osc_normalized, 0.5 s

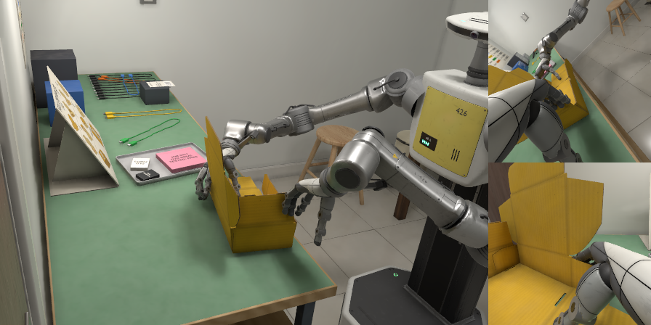R 760 -185 832, 8 70 -71, 98 8 20, 98, tips 10 -1 134, 25 116 133, 7 110 135, -11 111 131. L 698 141 917, 14 -2 -99, 8 100 0, 104, tips 9 10 133, 25 -111 135, 6 -112 135, -12 -114 131. Base. Camera 1268 854 1510, -43 -79 -44, -89 45 7

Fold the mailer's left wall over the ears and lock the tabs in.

[-0.005, 0.119, 0.000, -0.002, -0.002, 0.050, -0.93, 0.000, 0.000, 0.000, 0.000, 0.000, 0.000, 0.000, 0.000, 0.000, 0.000, 0.000, 0.000, -0.065, 0.108, 0.000, 0.011, 0.005, 0.050, -1.00, 0.000, 0.000, 0.000, 0.000, 0.000, 0.000, 0.001, -0.006, 0.002, 0.000, 0.000, 0.000, 0.027, 0.010, -0.036]
